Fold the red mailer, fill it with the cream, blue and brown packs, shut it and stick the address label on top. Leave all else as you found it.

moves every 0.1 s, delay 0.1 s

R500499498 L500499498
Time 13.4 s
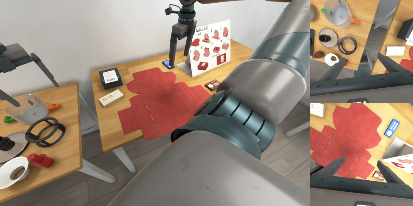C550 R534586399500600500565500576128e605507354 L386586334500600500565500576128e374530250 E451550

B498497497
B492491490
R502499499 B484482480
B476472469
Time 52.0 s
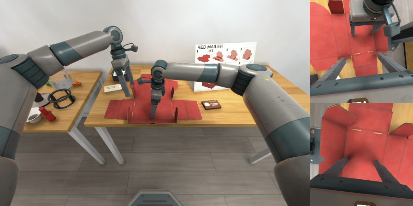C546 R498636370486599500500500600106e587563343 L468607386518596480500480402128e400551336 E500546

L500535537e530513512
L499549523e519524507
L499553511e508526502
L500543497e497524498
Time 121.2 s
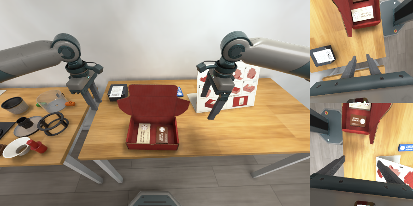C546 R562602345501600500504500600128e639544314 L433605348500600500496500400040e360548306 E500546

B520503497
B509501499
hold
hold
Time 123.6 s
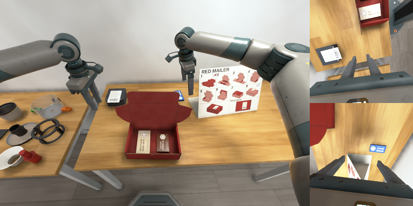C546 R548611396527596502489501599128e593546341 L433605348500600500496500400040e361548305 E500546

R486538550502495491500
R491547543502497495500e441528511
R497556534e454533506
R501558525
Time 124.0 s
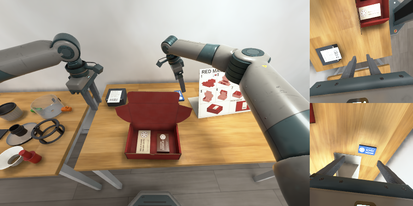C546 R543624412535593504484502599128e573554344 L433605348500600500496500400040e361548304 E500546

R502544514
hold
hold
R501501499
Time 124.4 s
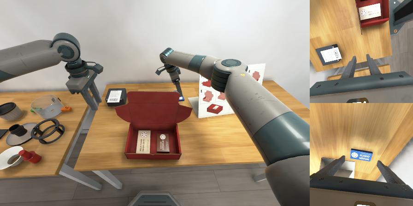C546 R543637417536593505483501599128e568560344 L433604348500600500496500400040e361548304 E500546

hold
hold
hold
hold
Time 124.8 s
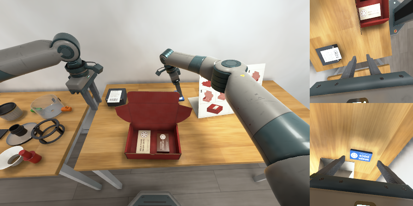C546 R543638417535593506483500599128e568560344 L433604348500600500496500400040e361548304 E500546

R502499499
hold
hold
R502500498
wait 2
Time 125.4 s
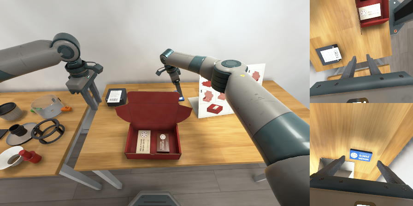C546 R543638417535593506483500599128e569560344 L433604348500600500496500400040e361548304 E500546

hold
R507517497500501500500
R512534497
R513540496500502500500
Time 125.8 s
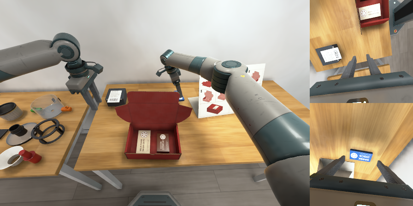C546 R545642417536593505484500599128e569563344 L433604348500600500496500400040e361548305 E500546

R509531498
R505517498
hold
hold
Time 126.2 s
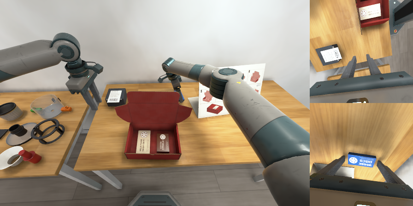C546 R547651417536593505485500599128e569568344 L433604348500600500496500400040e361548304 E500546

R501499499501500500495
hold
R501499499500500500495
hold
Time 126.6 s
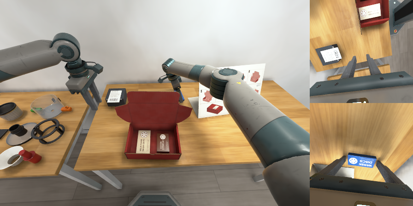C546 R547651417536593506485500599118e569568344 L433604348500600500496500400040e361548304 E500546

R501499498500500500495
hold
R501499499500500500495
hold
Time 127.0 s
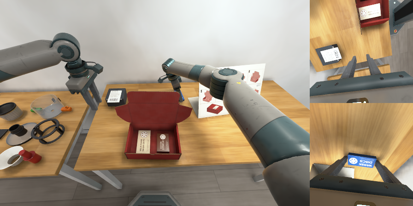C546 R547651417536593505485500599108e569568344 L433604348500600500496500400040e361548305 E500546

R500499499500500501495
hold
R501499498500500500495
hold
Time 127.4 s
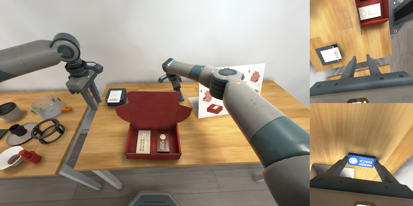C546 R547651417535593505485500599104e569568344 L433604348500600500496500400040e361548305 E500546

hold
hold
R498477498
R496456497e504474502
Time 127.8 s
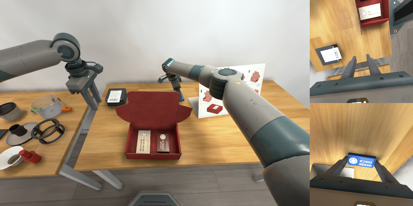C546 R547650417536593505485500599104e569568344 L433604348500600500496500400040e361548304 E500546

R494437495e507463502
R495433491500500500500e509461501
R496434483e516462500
R500439473
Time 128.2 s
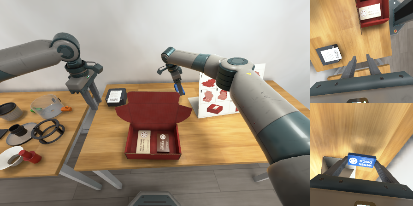C546 R545629415536593506485499599104e574555344 L433605348500600500496500400040e361548305 E500546

R505447461
R509455451
R513463444e547477487
R515468440499499500500e545470485
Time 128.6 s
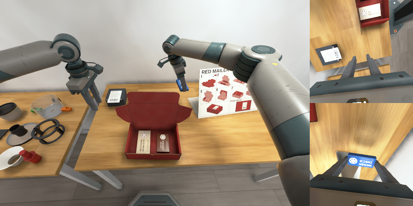C546 R546614401536593507484499599104e588545342 L433605348500600500496500400040e361548304 E500546

R518474438499496500500e545467482
R521478437498492500500e546463478
R526485436498487500500e549471475
R530490437498482500500e554480471
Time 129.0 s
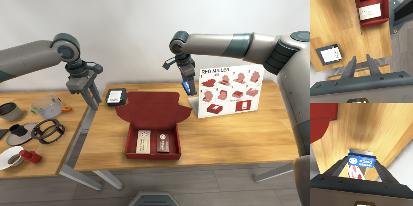C546 R553606381535593510476498597104e605534335 L433605348500600500496500400040e361548305 E500546

R535496438498478500500e557492468
R537500440498476500500e557497465
R539502441498476500500
R539503442498476500500
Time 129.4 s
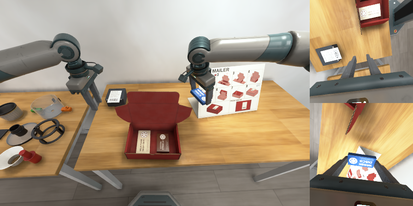C546 R564605362532593519452499588104e624531324 L433605348500600500496500400040e361548305 E500546

R539504442499476500500
R537504445499477500500
R526503460499483500500
R514501477
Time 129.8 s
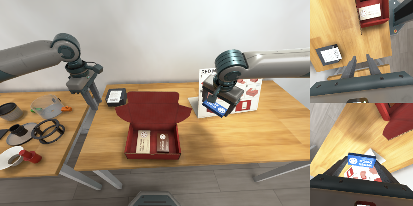C546 R576606345526593526431499572104e641534309 L433605348500600500496500400040e360548305 E500546

hold
R500500498
hold
hold
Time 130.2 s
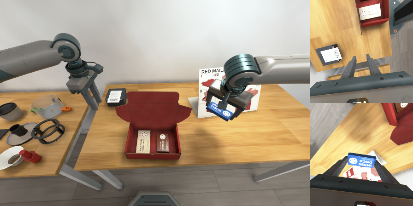C546 R578606343525593525429500570104e643534307 L433605348500600500496500400040e361548305 E500546

B497500500
B487501500
B473502500
B459503499
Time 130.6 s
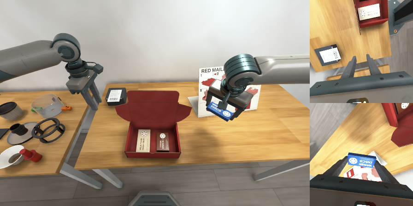C547 R578607342525594525429500570104e643534305 L433605347500600499496499400040e360548303 E500546

B449504499
B442505499
B438505499
B439505499
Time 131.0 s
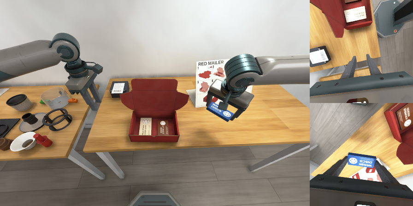C546 R578606343525593526429500570104e643534307 L433604348500600500496500400040e360548305 E500546

B443504499
B451504499
B461503499
B474502499
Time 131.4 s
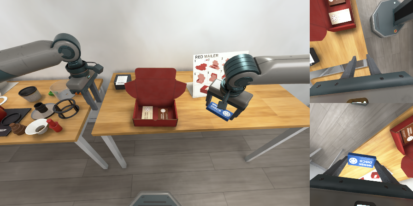C546 R578606344525593526429500570104e643534309 L433604349500600500496500400040e361548307 E500546

B488501500
hold
hold
hold
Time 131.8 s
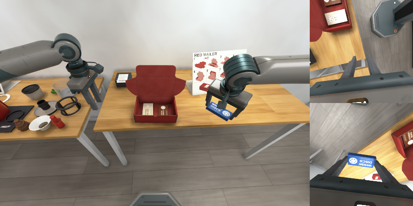C546 R578607344525593525429500570104e643534307 L433605349500600500496500400040e361548305 E500546

hold
hold
hold
hold
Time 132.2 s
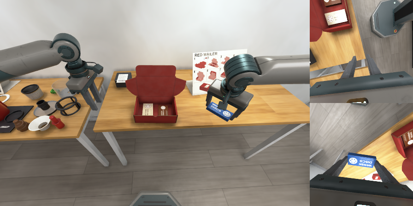C546 R578606343525593526429500570104e643534307 L433604349500600500496500400040e360548305 E500546

hold
hold
hold
R481505511500494500500
